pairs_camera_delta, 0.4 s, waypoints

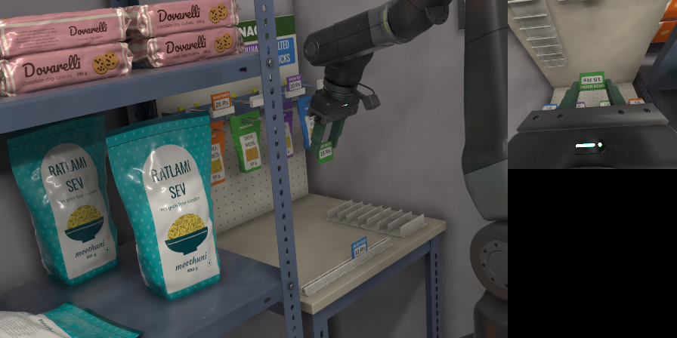R 150 -52 1288, -17 84 52, -71 26 -65, 49. Base. Camera 547, -10 -96 -27

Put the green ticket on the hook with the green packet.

position x=-92 y=-119 z=+3 rotation rx=-0.5 ry=+0.0 rz=+0.0 grip=-2 | base forward=+0 left=+0 turn_left=+0.0
